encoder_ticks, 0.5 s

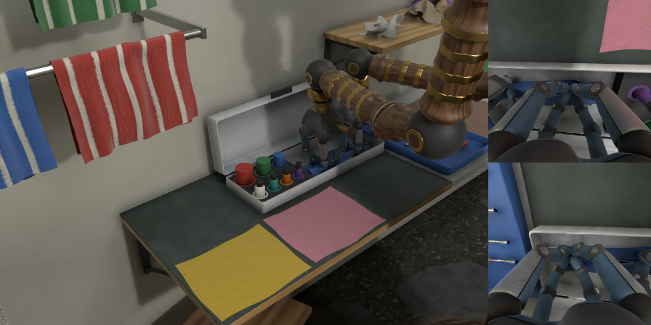R joints -13 7 -7 87 -6 -94 -26, 570 -110 807, 2 -11 -99, 71 70 -7, 7, tips 0 -12 179, 14 -2 179, -2 14 179, -12 0 178. L joints -59 10 46 86 -1 -92 -32, 569 37 812, 0 -11 -99, -70 71 -8, 7, tips 0 13 179, 15 0 179, -1 -13 179, -14 -1 179. Torso joints 568. Base. Camera -261 929 1541, 70 -50 -52, -60 -80 -5
1904,2124,1972,3035,1983,975,1753,7,0,-12,179,14,-2,179,-2,14,179,-12,0,178,1381,2164,2570,3031,2036,1006,1679,7,0,13,179,15,0,179,-1,-13,179,-14,-1,179,568,0,0,2048

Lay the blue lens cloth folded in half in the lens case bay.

1904,2122,1971,3035,1982,976,1754,0,0,-4,175,3,0,173,0,3,173,-1,0,172,1379,2159,2569,3035,2039,1005,1683,0,0,4,174,1,0,172,0,2,171,1,0,171,568,0,0,2048
